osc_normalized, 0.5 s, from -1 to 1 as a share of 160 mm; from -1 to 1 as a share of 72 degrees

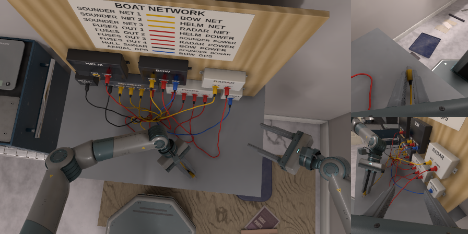R 572 -383 266, 37 72 -58, 89 -46 0, 74. L 427 -173 40, -42 -54 -73, -80 60 2, 15. Base. Camera 394 -110 1271, 21 2 -98, 11 -99 0

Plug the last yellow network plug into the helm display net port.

[0.000, 0.000, 0.000, 0.000, 0.000, 0.000, -0.16, 0.231, 0.651, 0.311, 0.204, 0.087, 0.393, 1.00, 0.000, 0.000, 0.000]
